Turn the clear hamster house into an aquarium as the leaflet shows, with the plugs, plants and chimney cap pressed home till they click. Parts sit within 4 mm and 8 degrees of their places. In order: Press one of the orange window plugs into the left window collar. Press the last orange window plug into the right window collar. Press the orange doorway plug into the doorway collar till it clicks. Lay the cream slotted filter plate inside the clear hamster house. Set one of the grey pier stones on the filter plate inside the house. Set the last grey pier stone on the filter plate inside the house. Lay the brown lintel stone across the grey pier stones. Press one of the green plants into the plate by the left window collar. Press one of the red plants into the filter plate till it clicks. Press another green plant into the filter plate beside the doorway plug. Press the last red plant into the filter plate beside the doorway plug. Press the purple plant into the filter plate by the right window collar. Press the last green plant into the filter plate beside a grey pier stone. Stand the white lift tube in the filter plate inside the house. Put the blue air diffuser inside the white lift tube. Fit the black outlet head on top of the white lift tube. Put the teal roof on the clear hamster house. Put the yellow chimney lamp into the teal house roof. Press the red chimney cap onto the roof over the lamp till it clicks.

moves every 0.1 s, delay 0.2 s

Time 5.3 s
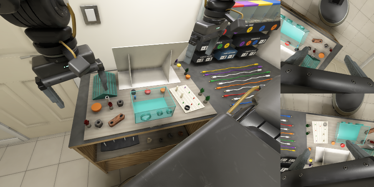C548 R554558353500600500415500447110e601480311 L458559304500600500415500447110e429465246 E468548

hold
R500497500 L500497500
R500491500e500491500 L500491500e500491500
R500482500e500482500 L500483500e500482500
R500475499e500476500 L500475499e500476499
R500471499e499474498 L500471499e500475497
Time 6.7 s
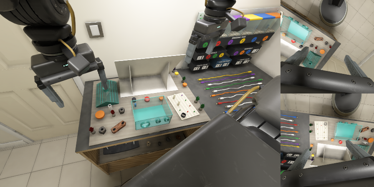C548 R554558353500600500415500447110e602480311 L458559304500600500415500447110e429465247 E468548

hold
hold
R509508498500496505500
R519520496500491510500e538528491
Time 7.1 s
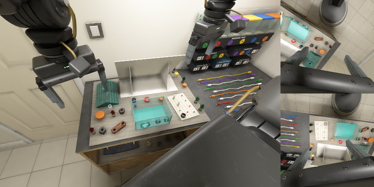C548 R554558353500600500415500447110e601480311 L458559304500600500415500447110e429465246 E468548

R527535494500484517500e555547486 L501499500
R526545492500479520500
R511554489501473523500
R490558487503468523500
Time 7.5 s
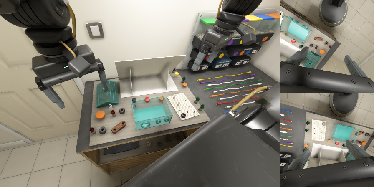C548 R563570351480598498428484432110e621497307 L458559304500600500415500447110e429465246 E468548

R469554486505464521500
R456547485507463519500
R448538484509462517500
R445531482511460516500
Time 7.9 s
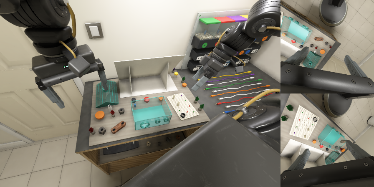C548 R554592346455588487475474407110e631524311 L458559304500600500415500447110e428465246 E468548

R443525481513458514500
R443520480515457513500e461587551
R444515480517456512500e451563549
R447510480519454510500e446531547
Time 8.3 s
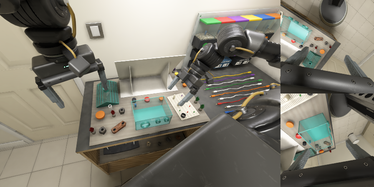C548 R529604337449581472541494409110e621554329 L458559304500600500415500447110e428465246 E468548

R454507479521453508500e445507545
R463505482522453505500e446489541
R476503489523455502500e449479535
R486501496524456499500e451468530
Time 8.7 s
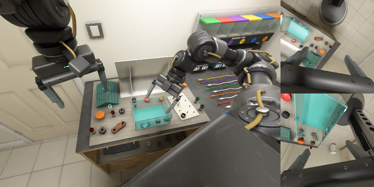C548 R512607330462586466587521455110e601560347 L458559304500600500415500447110e429465246 E468548

R495499503524458497500e457459524
R502496508523460494500e460455518
R511492515523462491500e465446510
R517490521522465489500e472441504
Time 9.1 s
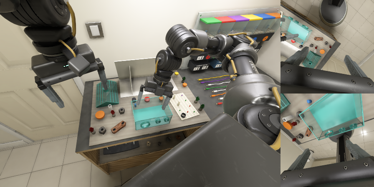C548 R510607331480595477597522510110e582546357 L458559304500600500415500447110e429465246 E468548

R517489521518473490500e481449499
R513492516512481492500e486463497
R508496509507490495500e492479498
R503498504
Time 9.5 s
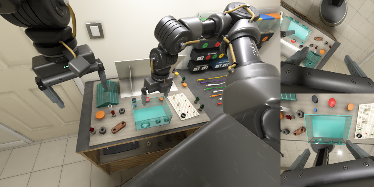C548 R516603339498600498586502550110e574526358 L458559304500600500415500447110e429465247 E468548

hold
hold
hold
hold
E502500
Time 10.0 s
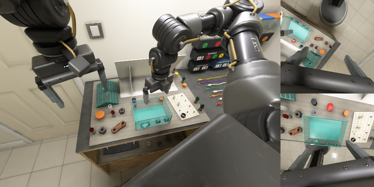C548 R517602340500600500585500553110e573524358 L458559304500600500415500447110e429465246 E468548

E519500
E547501
E574502
E584502
E571502
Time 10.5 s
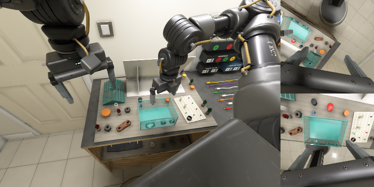C548 R534602335500600500592500539110e592524344 L470559310500600500408500461110e432465257 E477548

hold
hold
hold
hold
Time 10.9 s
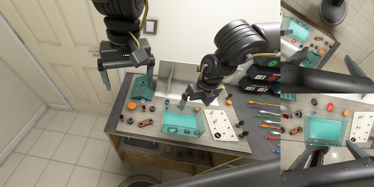C548 R558602324500600500599500515110e617524318 L490558314500600500401500485110e441464272 E491549

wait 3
B500500498
B501500491
B502500479
R501500500 L501500500 B503500466
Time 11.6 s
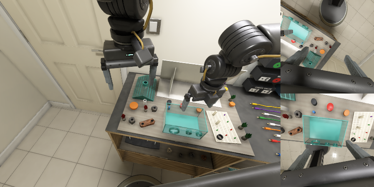C548 R558602323500600500599500515110e618524317 L491558314500600500401500485110e441464273 E491549

B503500454
R502500499 B504500445
R502500499 L502500499 B505500437
R501500499 B506500431
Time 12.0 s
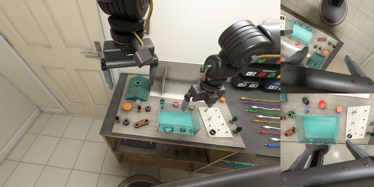C548 R559602323500600500599500515110e617524317 L491558314500600500401500485110e441464272 E491549

L500500500 B506500426
B506500424
B506500424
B506500425
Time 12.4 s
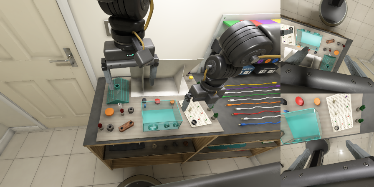C548 R559602323500600500599500515110e617524317 L491559314500600500401500485110e441464272 E491549

B506500430
B505500436
B505500444
B504500453
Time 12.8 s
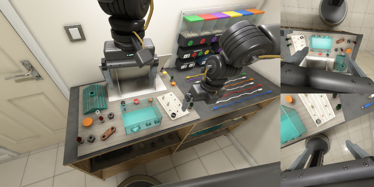C548 R559602323500600500599500515110e617524317 L491559314500600500401500485110e441464272 E491549

B503500464
B502500477
R498499500 B501500489
L497500500
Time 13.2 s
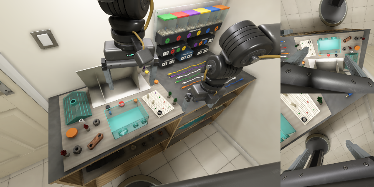C548 R559602323500600500599500515110e617524317 L491558314500600500401500485110e441464272 E491549

hold
R499500500
hold
hold
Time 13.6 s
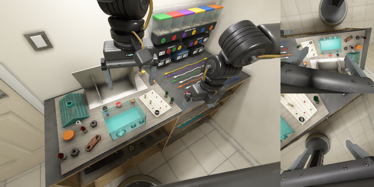C548 R559602323500600500599500515110e617524318 L491559314500600500401500485110e441464272 E491549

hold
hold
L489500511502489498500
L478499524504476496500
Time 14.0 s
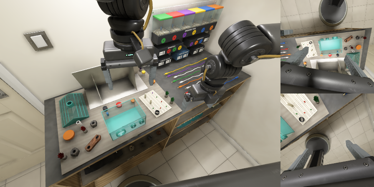C548 R558602323500600500599500515110e617524317 L491559314500600500401500485110e441464272 E491549

L466499538505463493500e463509516
L459498546506455491500e454514520
L454499550505451489500
L454498550504450488500
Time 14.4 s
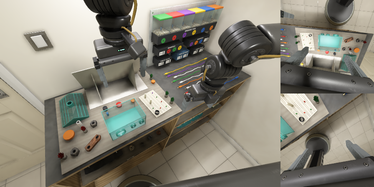C548 R558602323500600500599500515110e617524318 L481558325506600506413508451110e427468278 E491549

L455498550503450487500
L456498550502450485500
L456498550501452483500
L454498551500452482500
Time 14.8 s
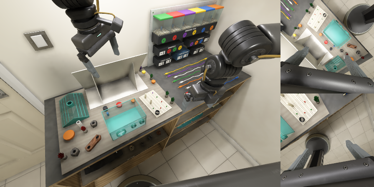C548 R558602323500600500599500515110e617524318 L461557347516597519476523406110e410475284 E491549

L454498551499453481500
L455498550498453479500
L457497549497455478500
L458497547496457478500
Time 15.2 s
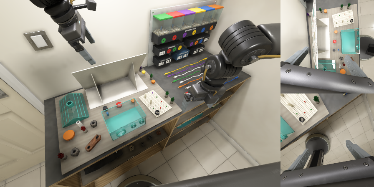C548 R559602323500600500599500515110e617524317 L446557365523593529536519409110e396486289 E491549

L466497538496466481500
L476498527498476486500
L488498514499487493500
hold
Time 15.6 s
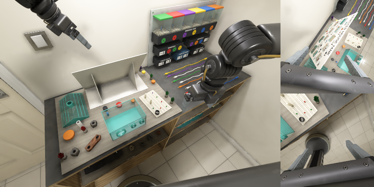C548 R559602323500600500599500515110e617524317 L429556383531587539582496444110e389496293 E491549

hold
hold
hold
R494506513503502499460e489495506
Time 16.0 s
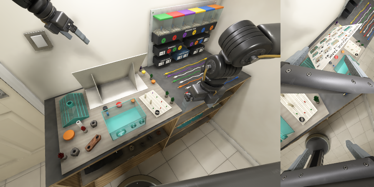C548 R558602323500600500599500515110e617524318 L428556384531586540585494447110e389497294 E491549

R489512527507504498460e478487511 L500500500
R483518543511507496460e463481518
R479522552514509496460e453481521 Le500498498
R478524558515509496460e451492523
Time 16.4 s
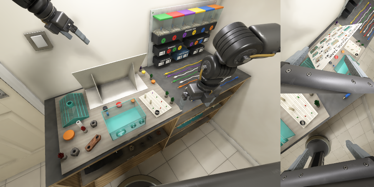C548 R556605330502600506599497511097e609520322 L428556384531586540585494447110e389497294 E491549

R478524560516509496471
R478524559517509497500
R477525558517509497500
R477525558517509498500
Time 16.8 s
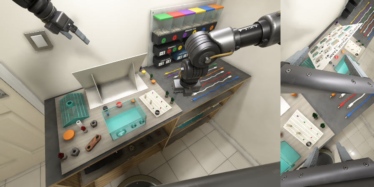C548 R548615353511596525599490497047e591521331 L428556384531586540585494447110e390496294 E491549

R476524559517509498500e454526516
R477523558518508499500e457530513
R476523558518508499500e458534510
R477524558518508500500e459538507
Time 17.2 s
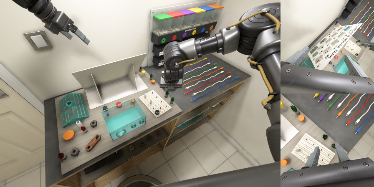C548 R538625376518588543598489483047e573531337 L428556384531586540585494447110e389497294 E491549

R477524558518507500500e455538505
R477523557518507500500
R477520554517506500500e459545497
R482516542514505501500
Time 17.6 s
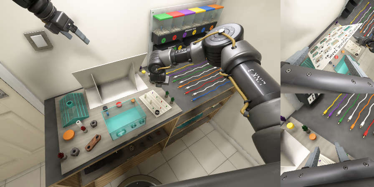C548 R529633399524576561595494470047e555546339 L428555384531586540585494447110e389496294 E491549

R489513529510503501500
R494507516506501501500
R498503506503500500500
hold
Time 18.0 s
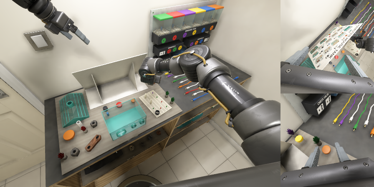C548 R523640415528565570593499464047e545558337 L428556384531586540585494447110e389497294 E491549

hold
hold
R500510501
R500519501
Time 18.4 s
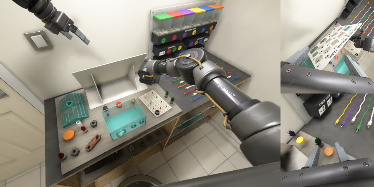C548 R523640415528564572593500464047e545558337 L428556384531586540585494447110e389497294 E491549

R500524500
R499519501e500520496
R500512500
hold
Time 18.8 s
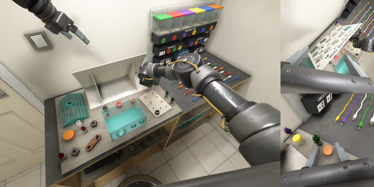C548 R523648416528564571593500464047e543565336 L428556384531586540585494447110e389497294 E491549

hold
hold
hold
R500500500500500500460
